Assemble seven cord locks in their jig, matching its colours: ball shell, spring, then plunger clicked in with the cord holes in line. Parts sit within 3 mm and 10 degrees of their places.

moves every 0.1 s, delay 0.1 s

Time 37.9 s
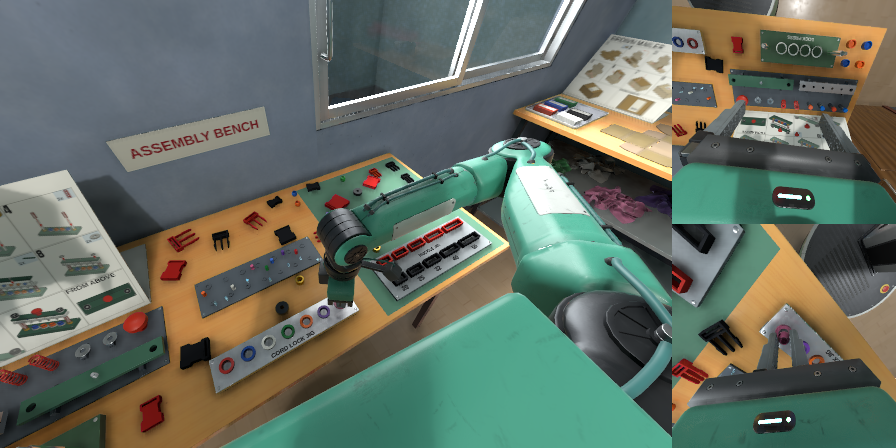C548 R497634315500600500490500400018e583572351 L369572262500600500409500459110e339552181

R500508500
R501504499
R501501499
R501500500500500500505
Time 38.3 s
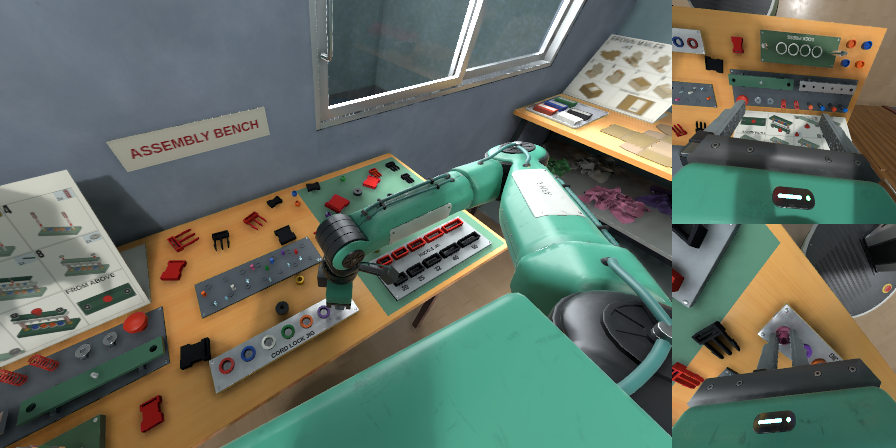C548 R497637315500600500490500400018e582574350 L369572262500600500409500459110e339552181

hold
hold
R501501499
R501502499
R501504499
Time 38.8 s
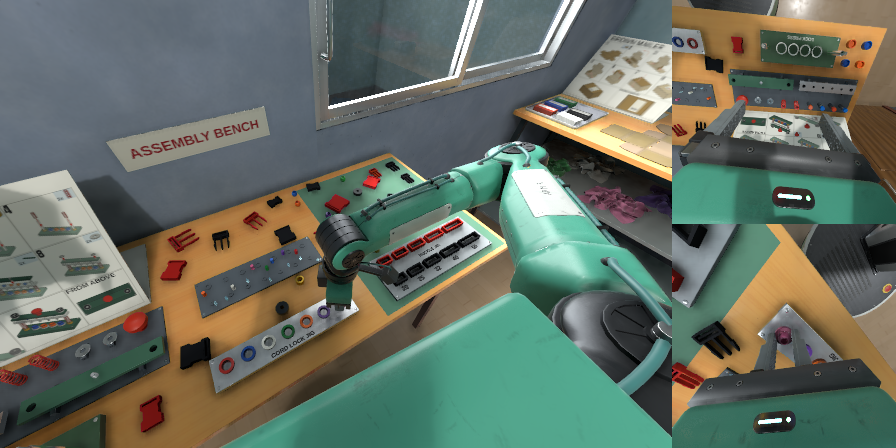C548 R497637315500600500490500400023e582574350 L369572262500600500409500459110e339552181

hold
hold
R501499499
R501493500
R501483501500499500500
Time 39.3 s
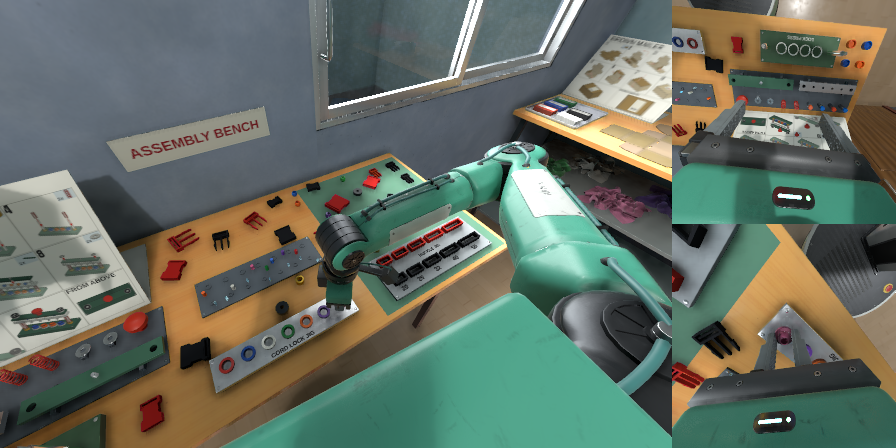C548 R497637315500600500490500400023e582574351 L369572262500600500409500459110e339552181

R501478503500498500500
R499483513500493500500
R498491524500487500506
R497496531500483500500
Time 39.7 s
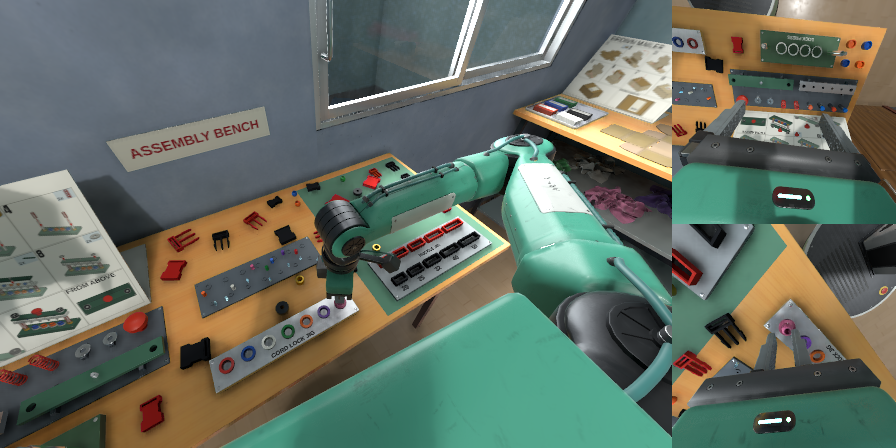C548 R497630318500600500495500400023e583570351 L369572262500600500409500459110e339552181

R496499534500481500500e504492499
R496500535500481500500e504491500
R497500535500482501500
R497500535500481501500
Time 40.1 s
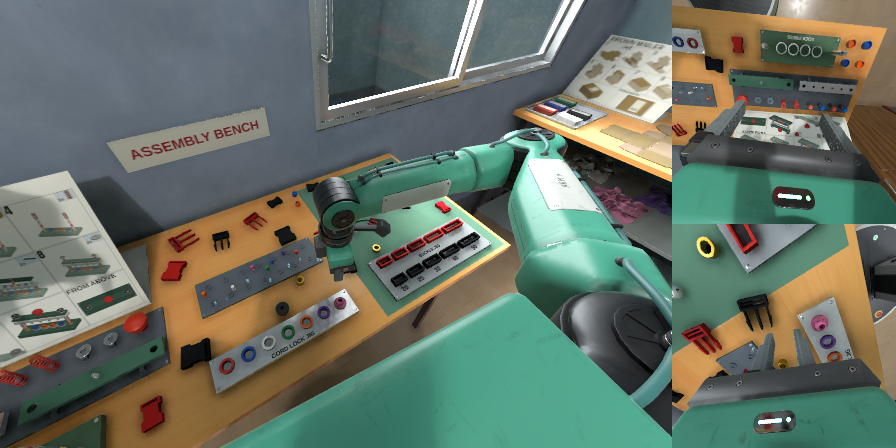C548 R495629332500600500522500402029e586567350 L369573262500600500409500459110e339552181

R496499535501481500500
R496499535501481500500
R496499535500481500500
R496500535500481500500
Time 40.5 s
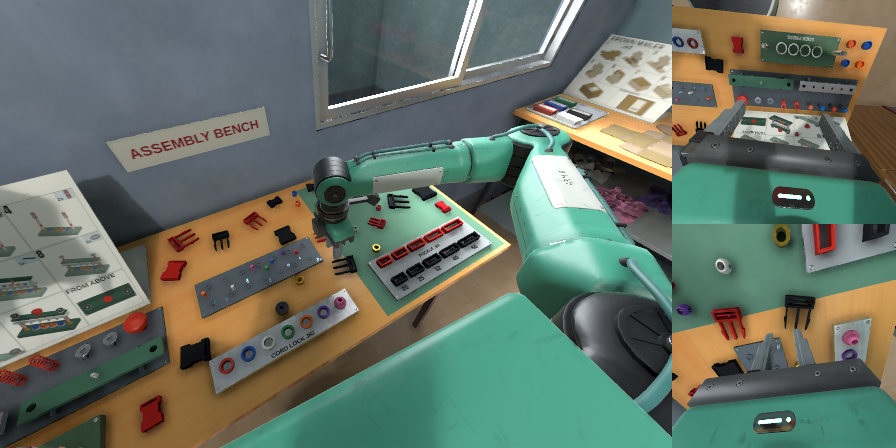C548 R493629347500600500548500412029e586565350 L369572262500600500409500459110e339552181

R496500535501481501500
R497499535501481501500e492495503
R497499534501481500500
R496499535500481500500
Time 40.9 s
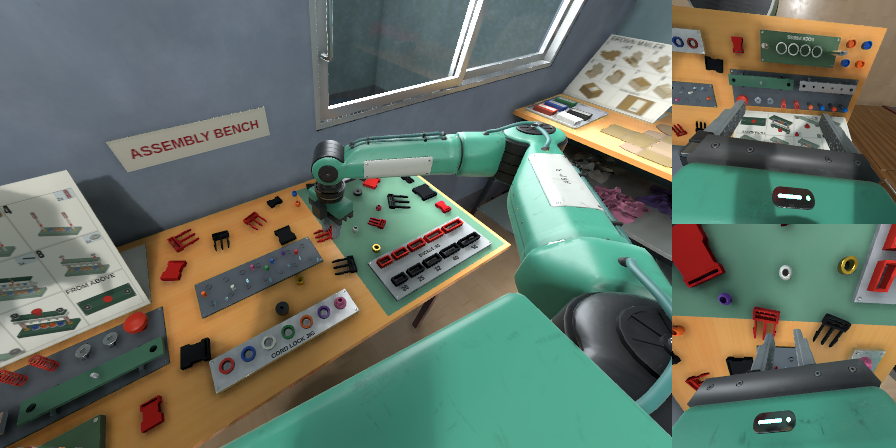C548 R492629363500600500571500429029e584564351 L369572262500600500409500459110e339552181

R496500534500481500500
R497501534501482501500
R497502531501483501500
R498506524500487500500
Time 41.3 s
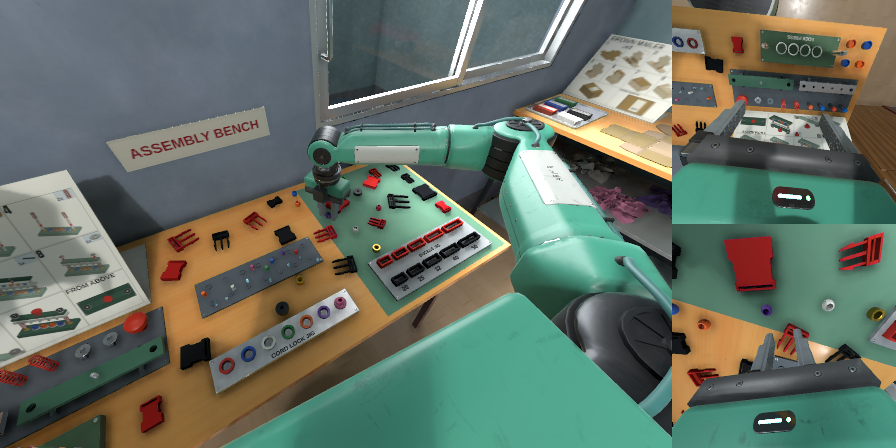C548 R490629378500600500588500452029e579564353 L369572262500600500409500459110e339552181

R499509515500491500500
R500509507
R501506503501499500500
R501504500
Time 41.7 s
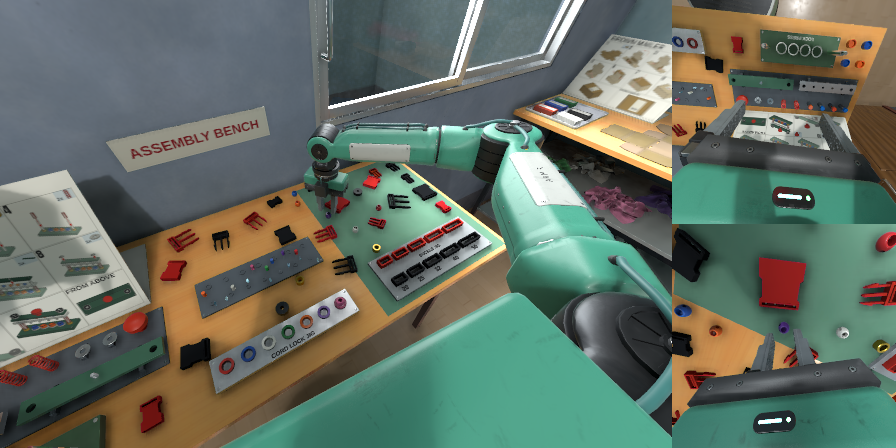C548 R489633386500600499594500465029e576566353 L369572262500600500409500459110e339552181

hold
hold
hold
R501503500
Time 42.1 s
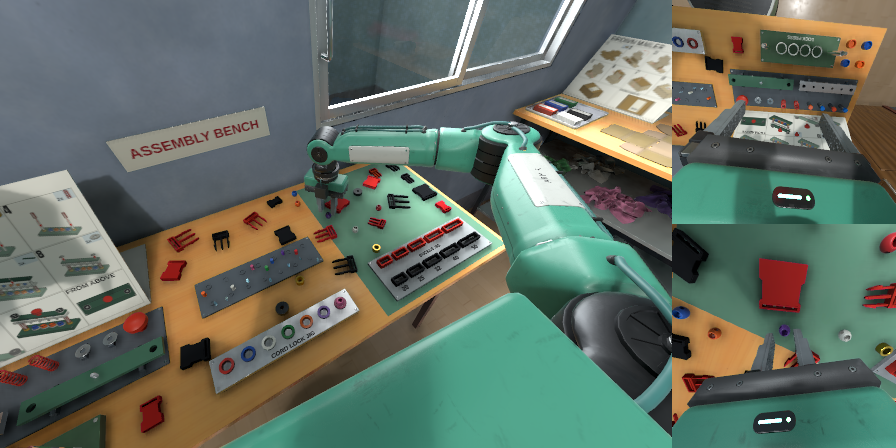C548 R489634386500600500594500465029e576566354 L369572262500600500409500459110e339552181

R502506500
R502509500
R502510500e499502500
R502507500
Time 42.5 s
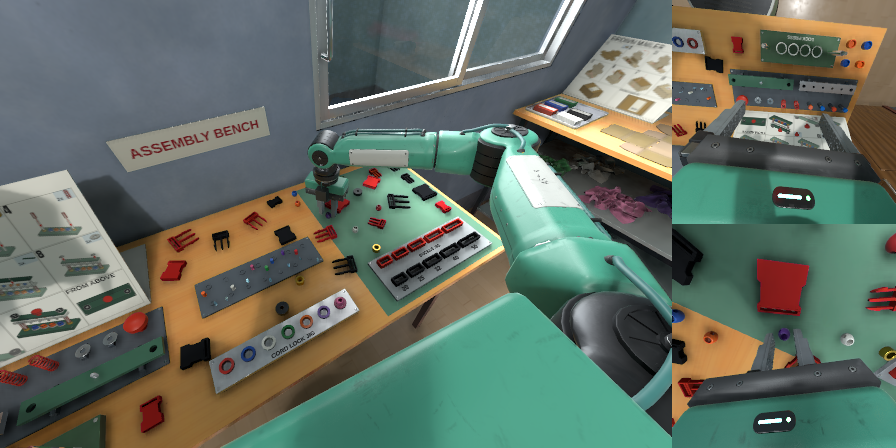C548 R489637386500600500594500465029e575567353 L369572262500600500409500459110e339552181

R501503500
hold
hold
R501499499500500501487
hold
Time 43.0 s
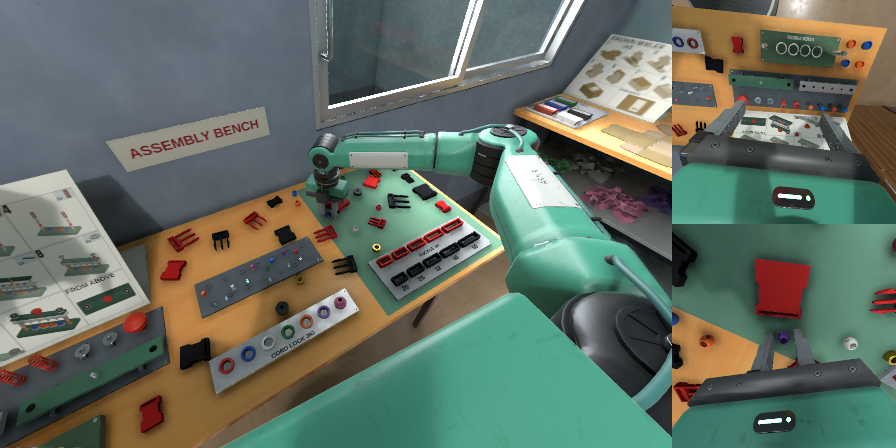C548 R489639386500600500594500465029e575567353 L369572262500600500409500459110e339552181

R501499499500500500500
hold
hold
hold
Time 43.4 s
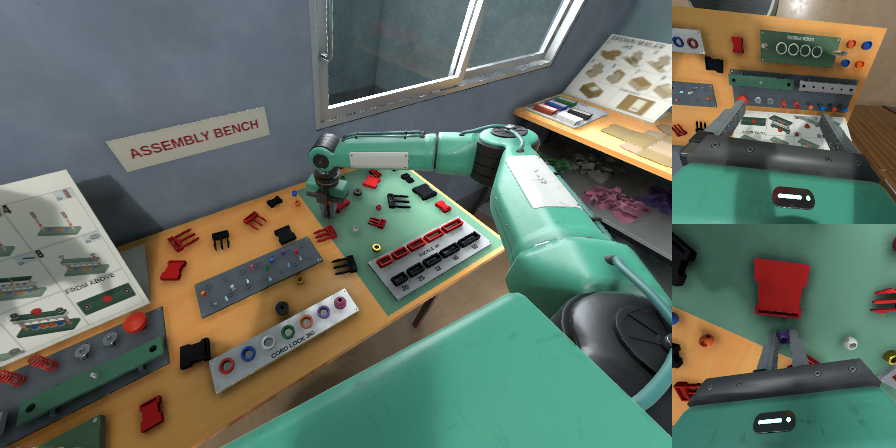C548 R489639386500600500594500465018e576567353 L369572262500600500409500459110e339552181

R501494500
R501488499
R501480496500502500500
R500476490500504500500
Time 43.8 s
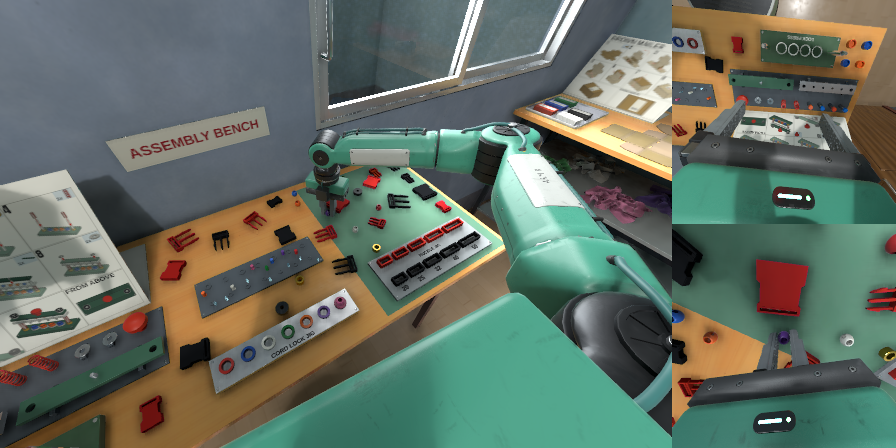C548 R490635386500600500594500465018e576566353 L369572262500600500409500459110e339552181

R500481479500510500500
R500488468500515500500
R501495462500518500500e507498498
R501498461500518500500e506499498
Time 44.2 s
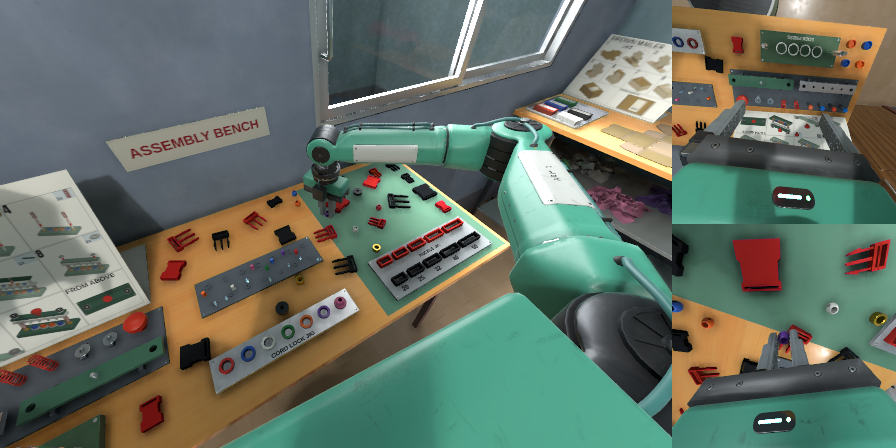C548 R489628376500600500586500449018e579564353 L369572262500600500409500459110e339552181

R500499460500519500500e503499499
R500500460500519500500
R500500461500519500500
R501499461499519500500
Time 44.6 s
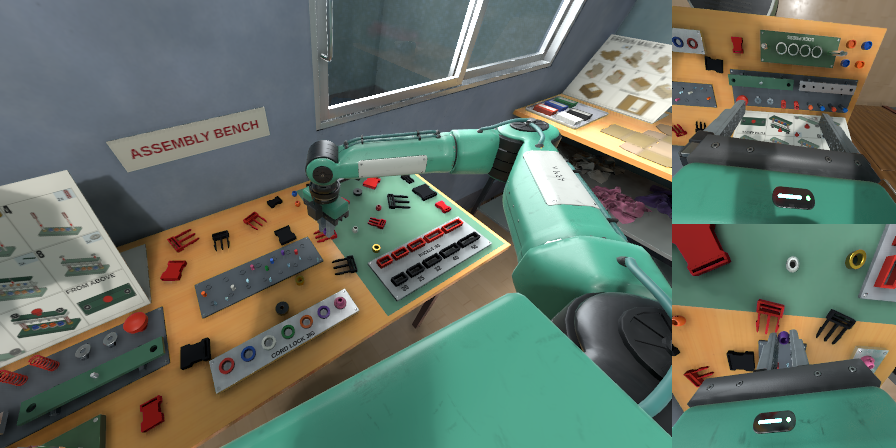C548 R489629359500600501568501427018e581564352 L369572262500600500409500459110e339552181

R501499461499519500500
R500499460499519500500
R500499460500519500500
R500500460500519500500
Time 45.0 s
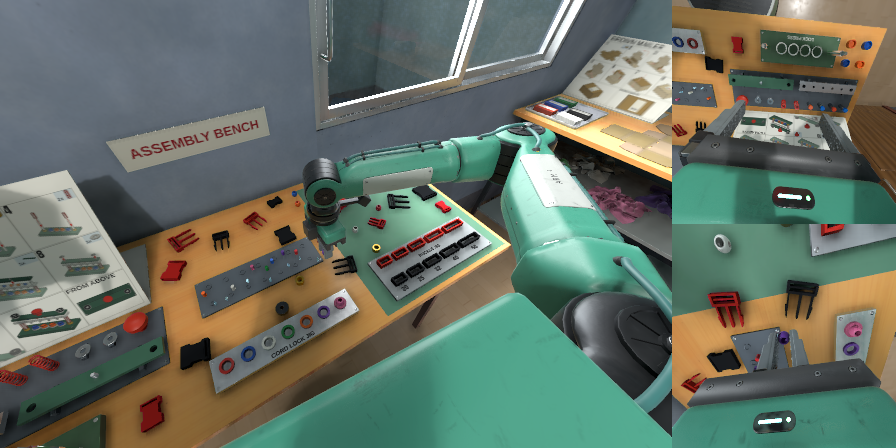C548 R488629342500600500545500411018e581566352 L369572262500600500409500459110e339552181

R500500460499519500500e491502503
R500499461499519500500e488503503
R501498462500519500500
R501499462500518500500
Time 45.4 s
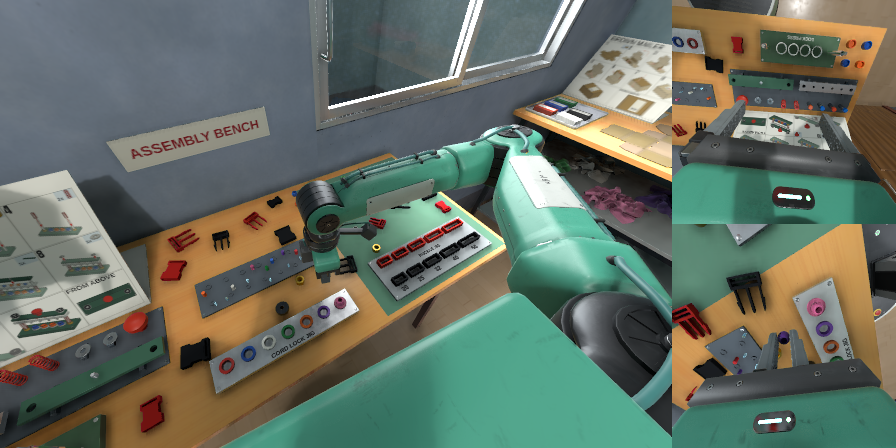C548 R488629325500600500518500402018e577567353 L369572262500600500409500459110e339552181

R500501466500516500500
R500502471500514500500
R501504480499510500500
R501506487499506500500
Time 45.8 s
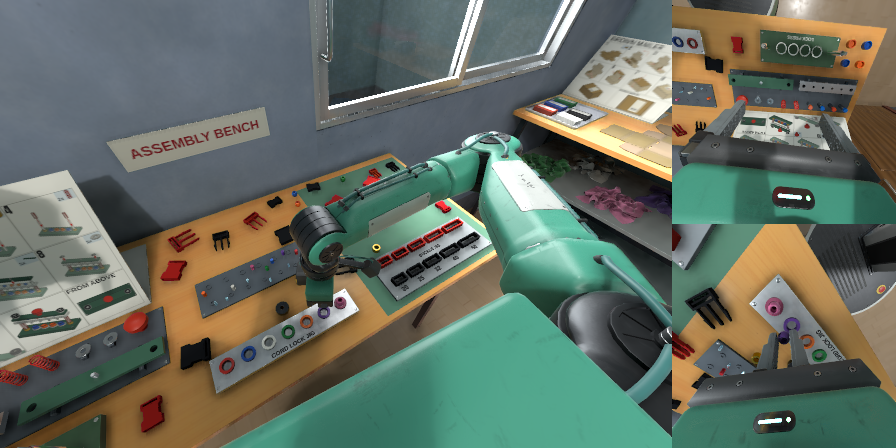C548 R488630312500600501496501400018e570571354 L369573262500600500409500459110e339552181

R501507494
R501505498
R501503499
hold
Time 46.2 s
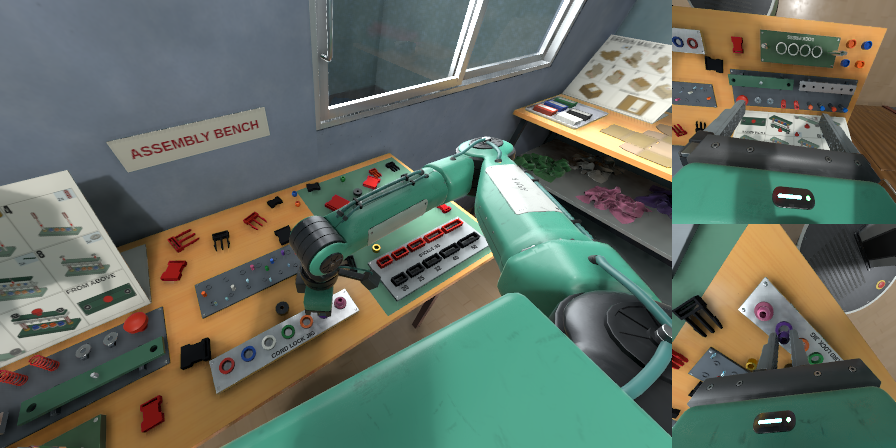C548 R488632309500600500492500400018e569574354 L369573262500600500409500459110e339552181

hold
hold
R501503500
R501506500
R501508500
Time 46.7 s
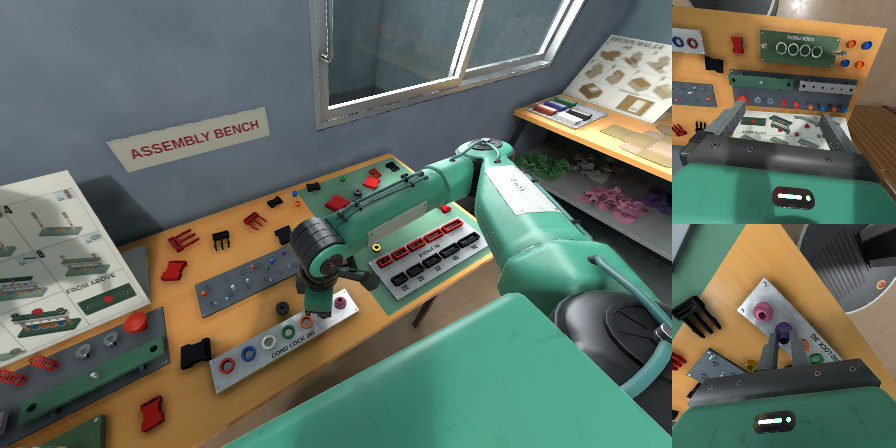C548 R488634309500600500492500400018e569574354 L369573262500600500409500459110e339552181

R501509499
R502507499
R501504500
hold
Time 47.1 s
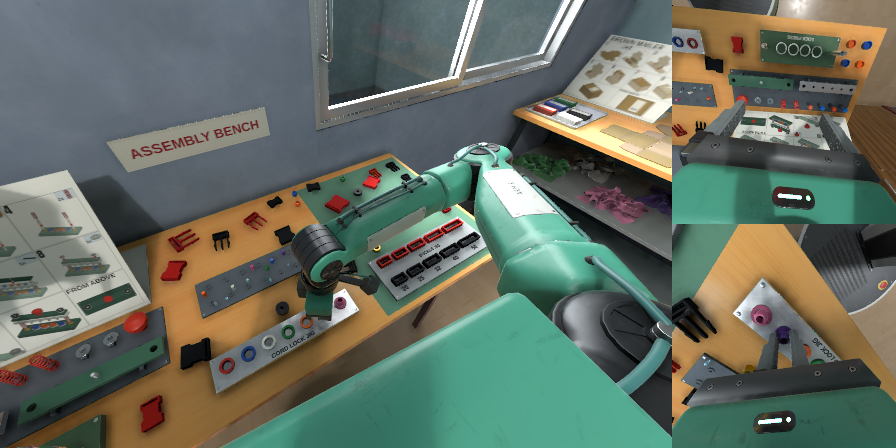C548 R488637309500600500492500400018e569577354 L369573262500600500409500459110e339552181

R501500499500500500510
hold
hold
R501500500
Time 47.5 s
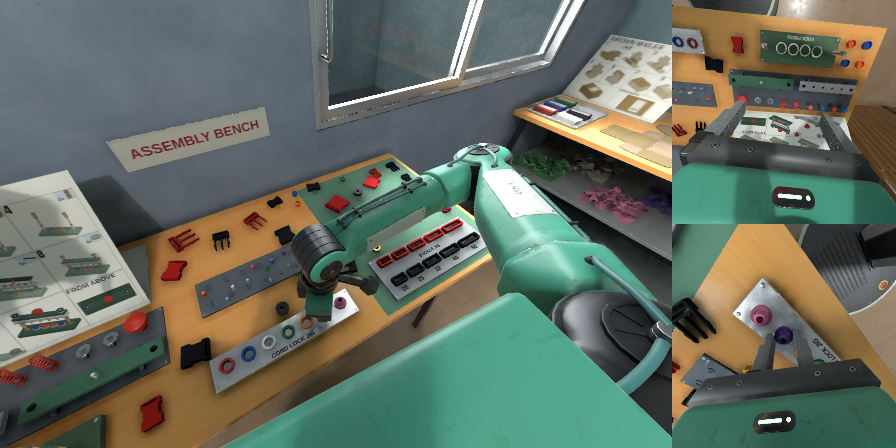C548 R488637309500600500493500400028e569577354 L369573262500600500409500459110e339552181

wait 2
R501495500
R501488501
R499482506e500484503
R497479514500498500500e503482503
R493485530500496500500
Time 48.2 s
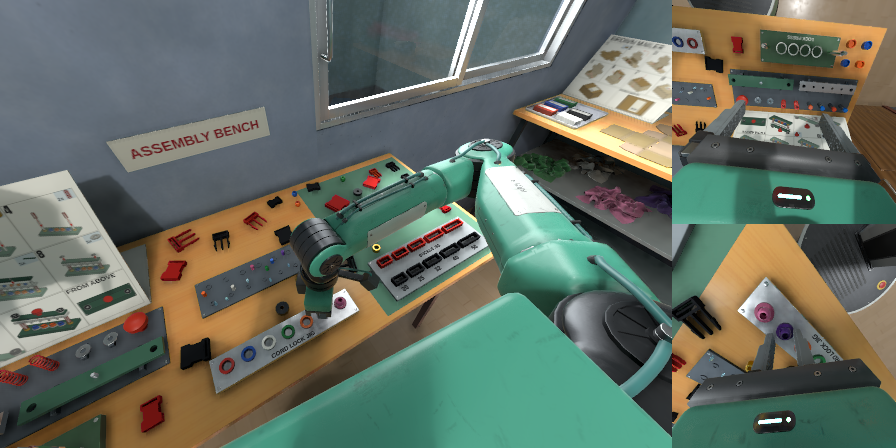C548 R487633310500600500492500400028e569573354 L369572262500600500409500459110e339552181

R489494545500494500500
R487498553500493500500
R486499554500493500500
R486500554501493501500
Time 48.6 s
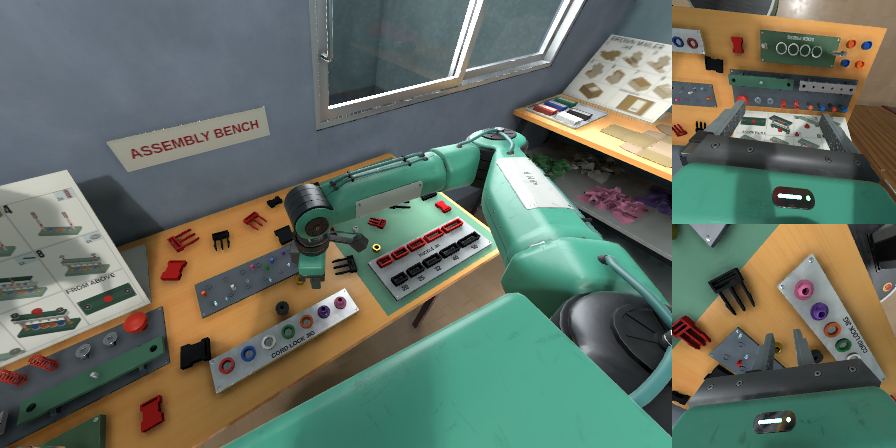C548 R483629328500600500501500400028e572569354 L369572262500600500409500459110e339552181

R486500553501493501500e494493502
R486499554501493500500
R486499554501493500500
R487500554501493500500
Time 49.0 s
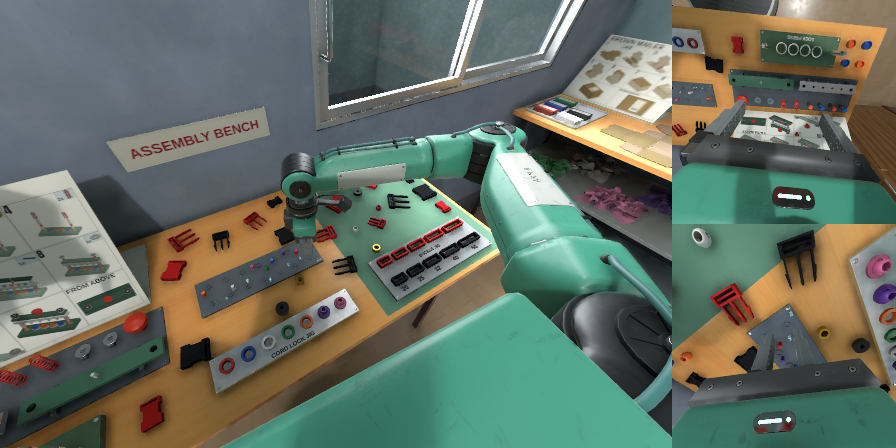C548 R477628351500600500511500401028e569566355 L369572262500600500409500459110e339552181

R486500553501493501500
R486500554501493501500
R486500553501493500500e474497503
R487501552501494500500e470496503
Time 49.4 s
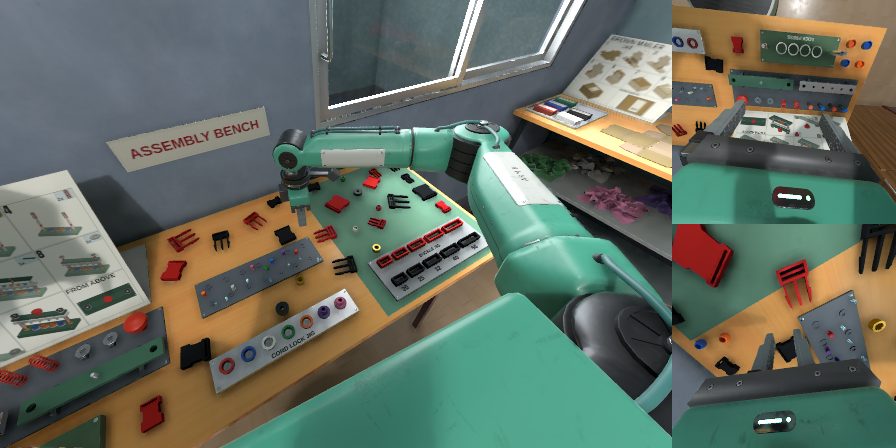C548 R471628375500600500522500402028e562567356 L369572262500600500409500459110e339552181

R487502549501494500500
R490506538501495500500
R494509526501496500500
R497509513
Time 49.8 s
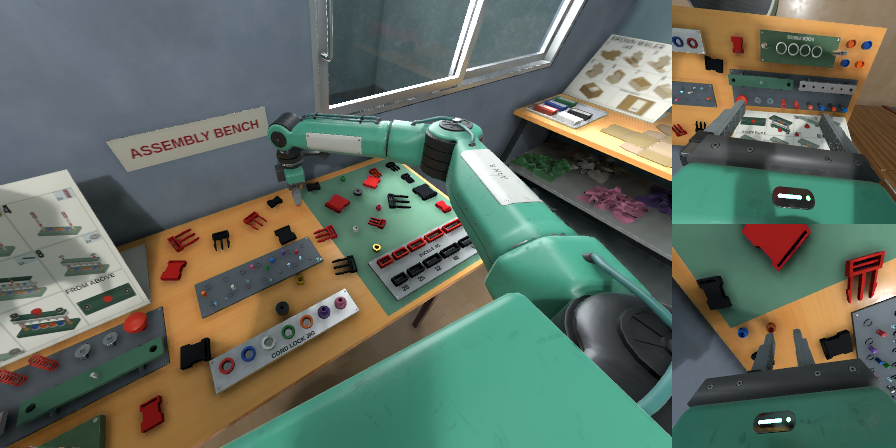C548 R465630395501600500530499405028e550566357 L369572262500600500409500459110e339552181

R499508505
R501505500
R501502499
hold
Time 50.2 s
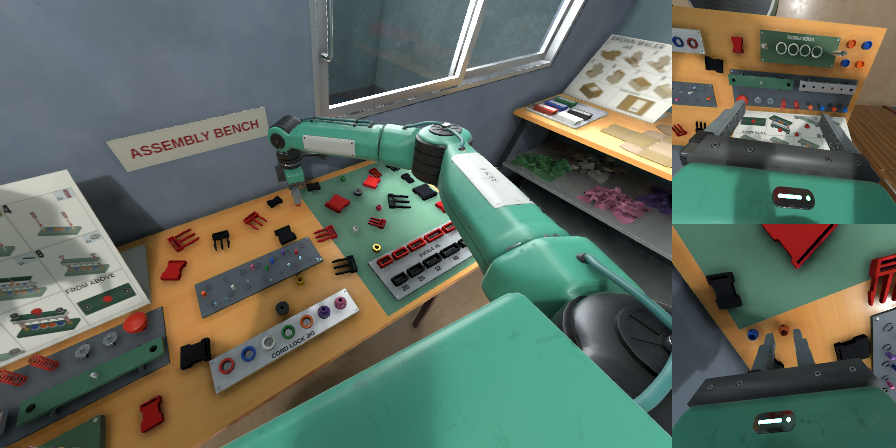C548 R464633399500600500532500405028e547568357 L369572262500600500409500459110e339552180

hold
hold
R502503500
R503506500
R503510500
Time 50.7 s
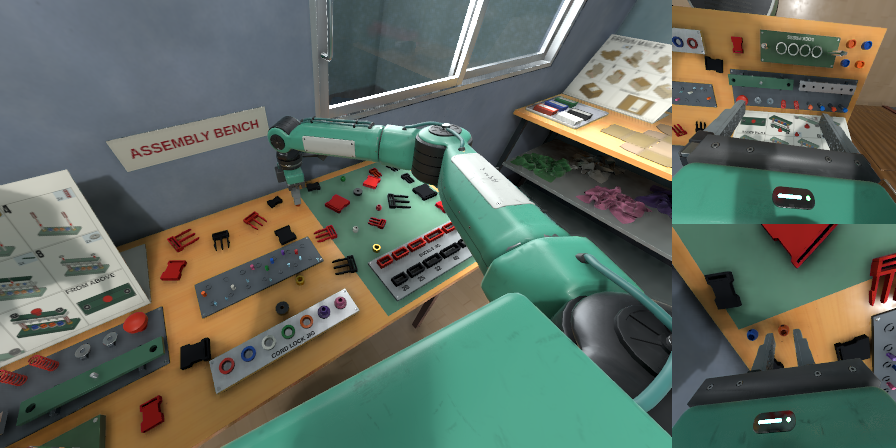C548 R464634399500600501532500405028e547568357 L369572262500600500409500459110e339552181

R502510500
R501508499
R500504499
hold
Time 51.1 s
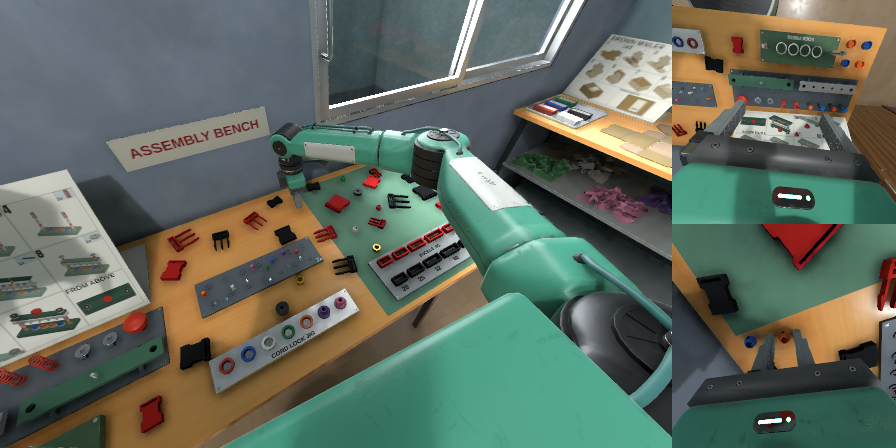C548 R465638399501600500532500405028e547571356 L369572262500600500409500459110e339552181

hold
R502499499500500501488
hold
hold
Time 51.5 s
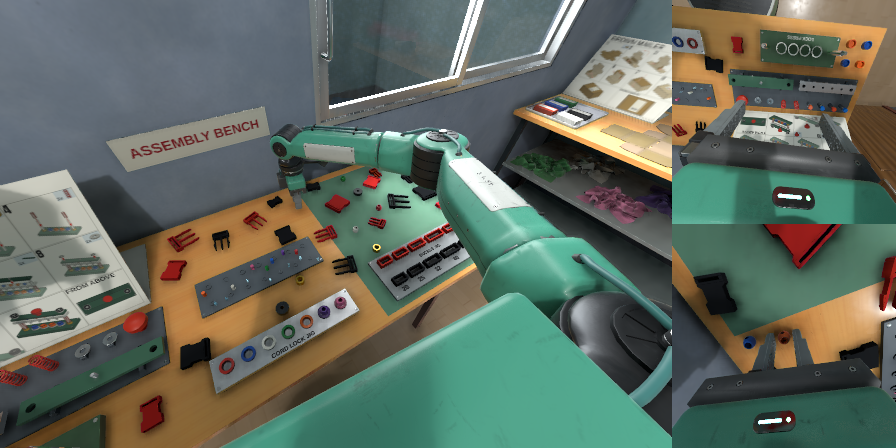C548 R465639399500600501532500405018e547571356 L369572262500600500409500459110e339552181

R501499500
hold
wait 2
R501494499
R501487498
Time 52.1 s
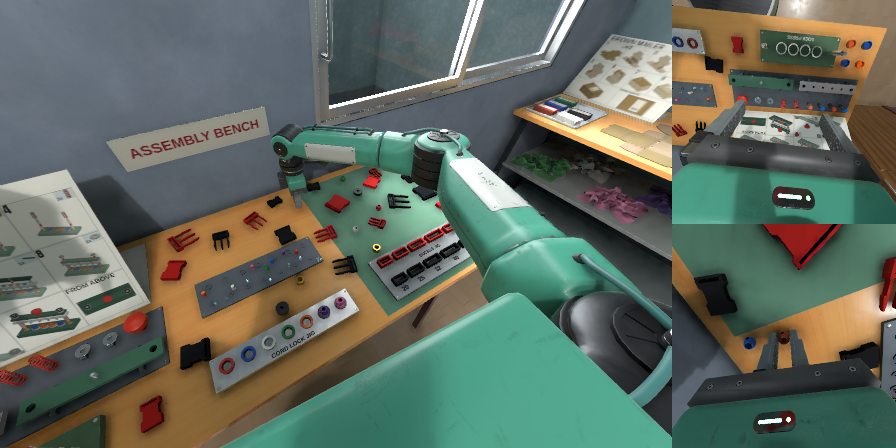C548 R465639399500600500532500405018e547571356 L369572262500600500409500459110e339552181

R502479494
R503476487e506487502
R506480471500499500500e513488502
R508489456e521495500
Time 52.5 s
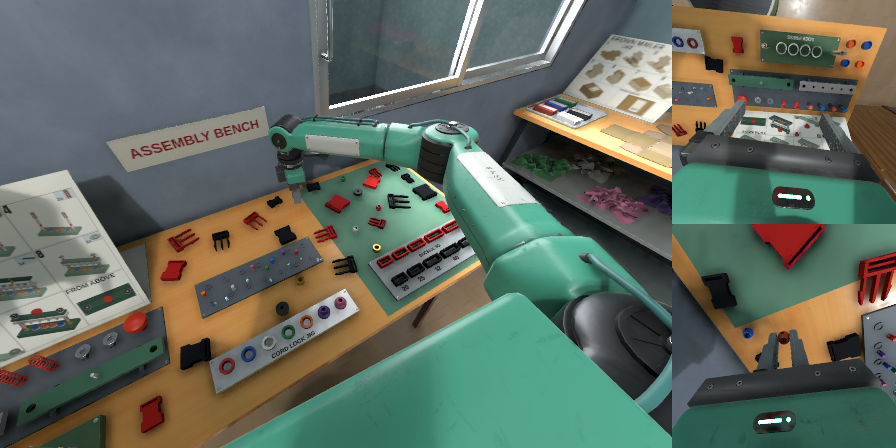C548 R465630395500600501532501405018e550567357 L369572262500600500409500459110e339552180

R510495448500498500500e523500499
R509498446499498500500e518500499
R509499445499498500500
R509499444
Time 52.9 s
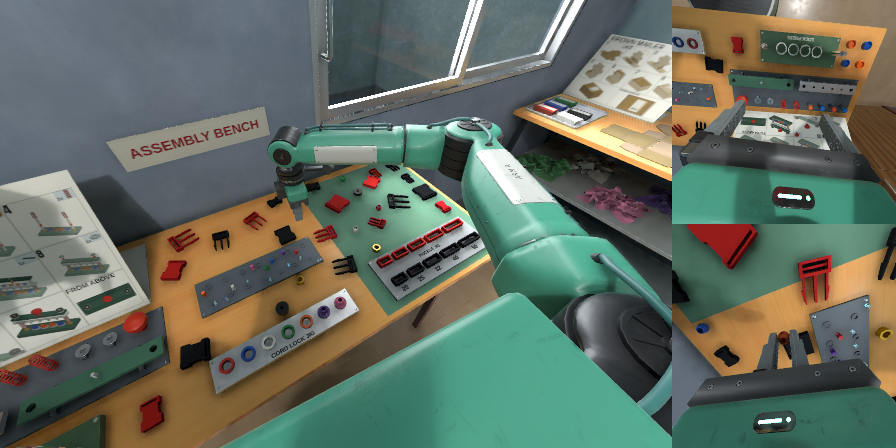C548 R468628373500600501535501406018e559565357 L369572262500600500409500459110e339552181

R509500444499498500500
R509500444
R510500445499498500500e503502499
R510500444e501500500
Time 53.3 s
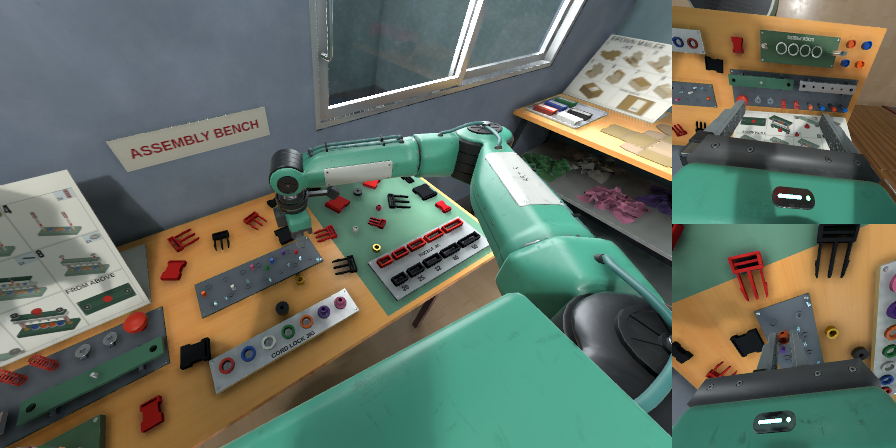C548 R472628349500600501537501407018e564567356 L369572262500600500409500459110e339552181

R509499444500498500500
R508499445
R509499446499498500500
R509500446
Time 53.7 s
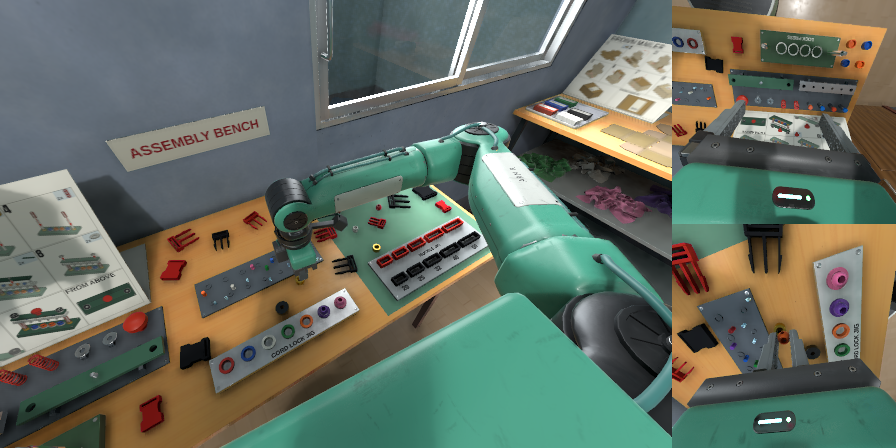C548 R475628326500600501539501408018e563567356 L369572262500600500409500459110e339552181

R508500452499498500500
R507502460
R505505472
R504507483
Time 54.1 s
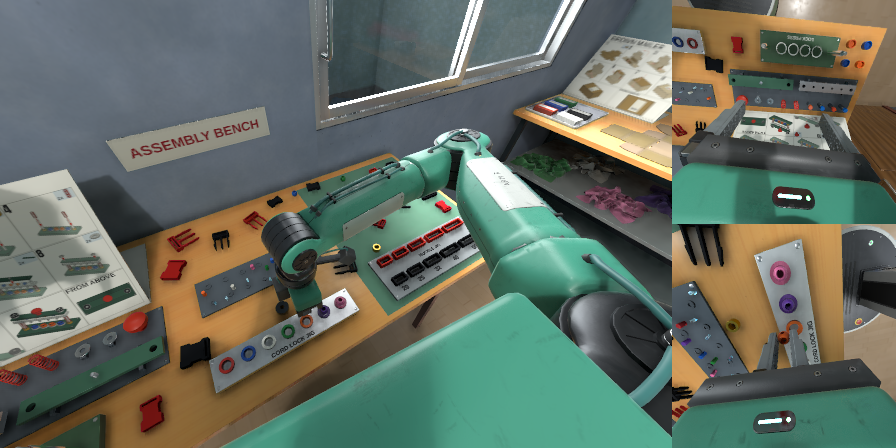C548 R478629307500600500541500409018e557571356 L369572262500600500409500459110e339552181

R503506491
R501505497
R501503499
hold
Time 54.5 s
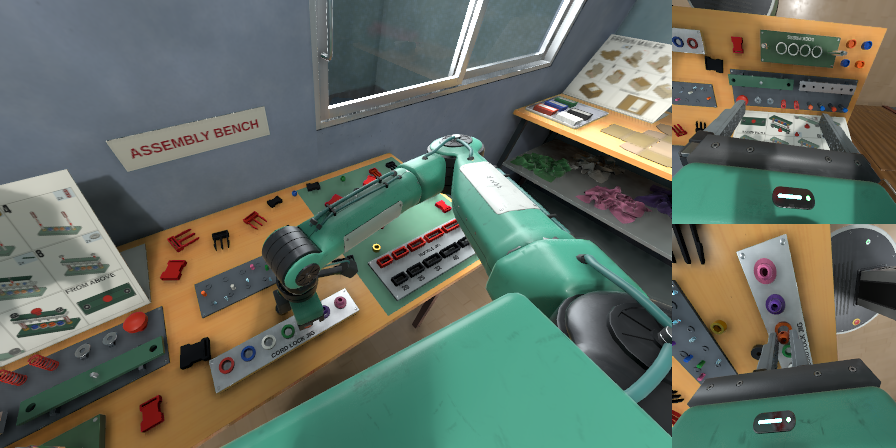C548 R478632304500600500541500409018e555573356 L369572262500600500409500459110e339551181

R501500500
R501500500
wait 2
R501502500
R501505500
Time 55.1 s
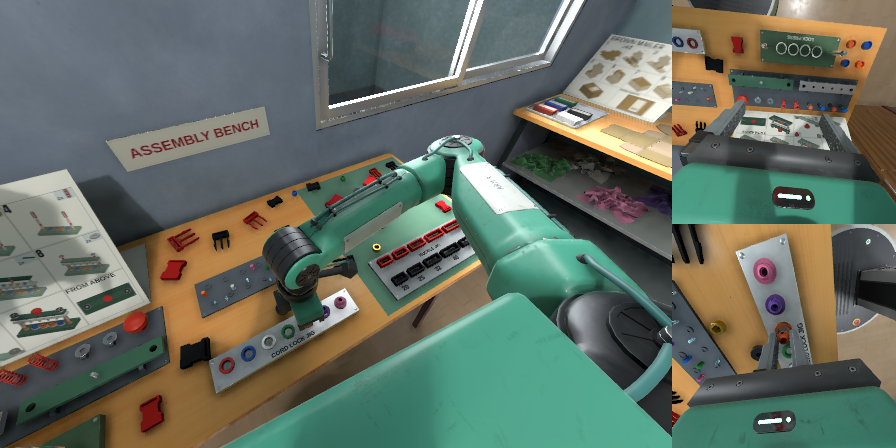C548 R478632304500600500541500409018e555574356 L369572262500600500409500459110e339552181

R501508499e498501499
R501509499
R501507500
R501504500
